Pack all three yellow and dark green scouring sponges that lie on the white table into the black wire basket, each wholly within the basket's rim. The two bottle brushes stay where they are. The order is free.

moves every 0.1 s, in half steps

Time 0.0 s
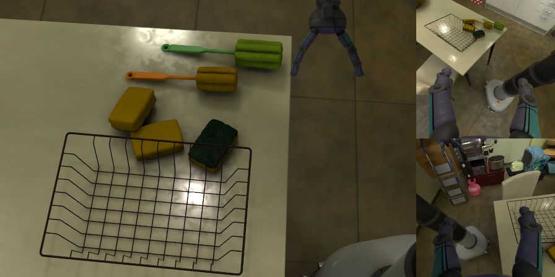C564 R543702378497547412401508507083t500450596i508549597m492549597e542634387 L574704273466561571589496546083t500550596i508451597m492451597e621633250

hold
R500502500 L500502500
R500510500e500512500 L500512500e500512500
R500522500e500524500 L500522500e500524500
R500534500e500534500 L500534500e502534500
R502544500e500542502 L502542500e500542498
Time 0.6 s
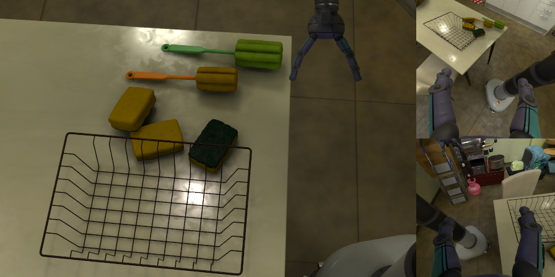C564 R543707378497547412401508507083t500450596i508549597m492549597e542639387 L574709273466561571589496546083t500550596i508451597m492451597e620637250

R502552500e497550506 L502552500e496550497
R500548500e497546504 L500548500e496546497
R500538500e500540500 L500540500e500540500
R500540500e500540500 L500540500e500540500
R500540500e500540500 L500540500e500540500
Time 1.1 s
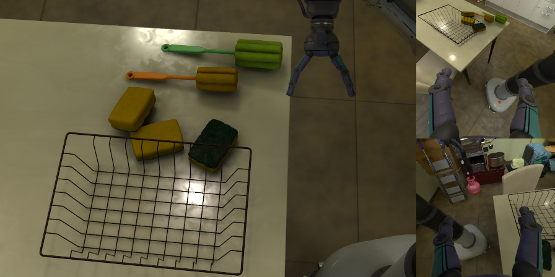C564 R543719378497547412401508507083t500450596i508549597m492549597e542651388 L574721273466561571589496546083t500550596i508451597m492451597e620649250

R500538500e500538498 L500536500e502538500
R500538500e500540498 L500538500e502540500
R502542500e500542500 L502542500e500542500
R502542500e500542502 L500544500e498542500
R500540500e500540500 L500540500e500540500
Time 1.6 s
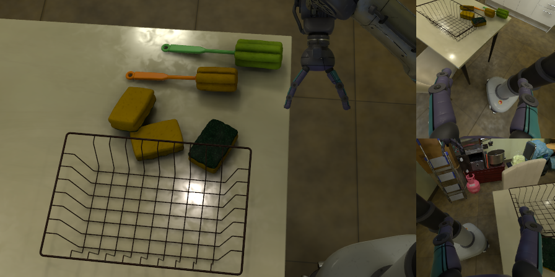C564 R543730378497547412401508507083t500450596i508549597m492549597e542662388 L574732273466561571589496546083t500550596i508451597m492451597e620660250

R500538500e500540500 L500538500e502540500
R500538500e500540498 L502538500e502540502
R500540500e500542498 L500540500e500540502
R500544500e500544500 L500542500e500542500
R500542500e500542500 L500542500e500542500
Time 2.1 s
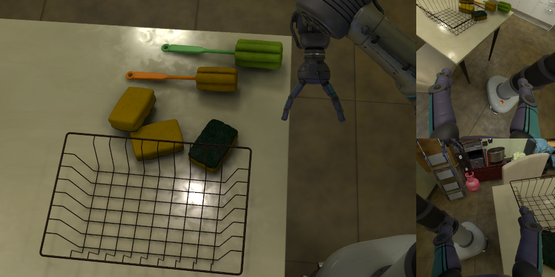C564 R543741378497547412401508507083t500450596i508549597m492549597e542673388 L574743273466561571589496546083t500550596i508451597m492451597e620671250

R500540500e500542500 L500540500e500542500
R502534500e502538498 L500536500e502538502
R502526500e503530494 L500526500e503530505
R500514500e501518494 L502514500e503516505
hold
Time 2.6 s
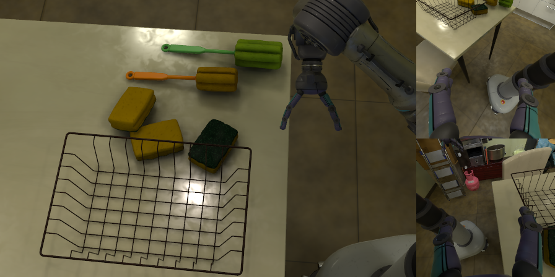C564 R543749378497547412401508507083t500450596i508549597m492549597e542682386 L574751273466561571589496546083t500550596i508451597m492451597e621680251

L500500500
hold
hold
hold
R478512513506508501500
R454524525512518500500
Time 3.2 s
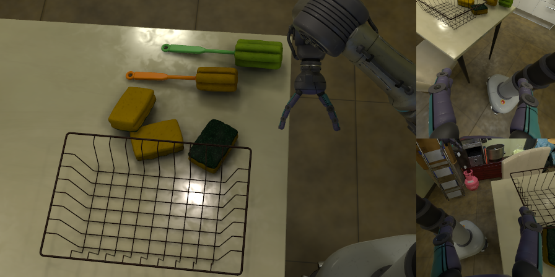C564 R541750379495548412401507509083t500450596i508549597m492549597e542682387 L574751273466561571589496546083t500550596i508451597m492451597e621680251

R434534534516526500500
R425540537520528501500
R419544538522530501500e496522516
R417546538522530501500
R418550534520530501500
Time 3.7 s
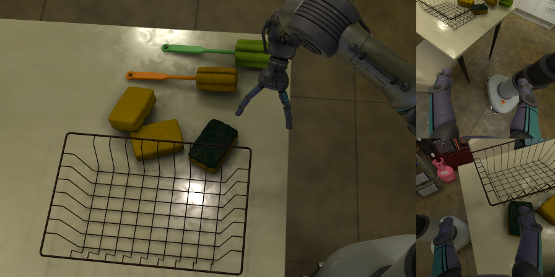C564 R521761388474562426406503535083t500450596i508549597m492549597e540688390 L574751273466561571589496546083t500550596i508451597m492451597e621680251

R421552526520532501500
R429554513520530501500
R441556503520528501500
R461550492516522500500
R478538486512516502500
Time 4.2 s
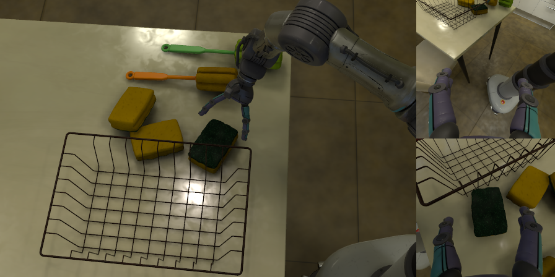C564 R504775392457573446418494557083t500450596i508549597m492549597e538696391 L574751273466561571589496546083t500550596i508451597m492451597e621680251

R491520491508510501500
hold
R500500498500500500500
hold
R500504498t500502500i500498500m500498500
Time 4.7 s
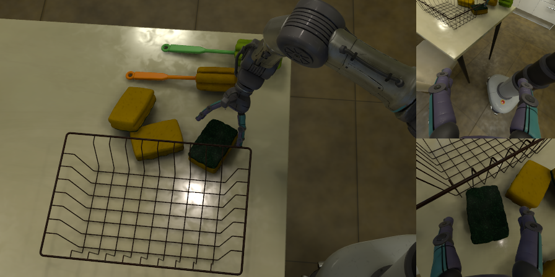C564 R503778390455574451421492560083t500450596i508549597m492549597e537696391 L574751273466561571589496546083t500550596i508451597m492451597e621680251

R493522493t500505500i500495500m500495500e504516515
R488540488500502500500t500508500i500492500m500492500
R488544486500504500500t500510500i500490500m500490500
R490534488t500508501i500497501m500497501
R493518493t500518501i500487501m500487501
